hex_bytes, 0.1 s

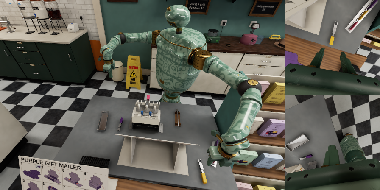R -253 613 937, 1 100 -1, 24 0 97, 0. L 352 672 278, 0 100 1, 100 0 -5, 47. Base. Camera 858, 0 66 76, 100 -1 0

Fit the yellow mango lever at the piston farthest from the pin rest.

800800800800800800FFF7FF7F58B0800800800928800800800
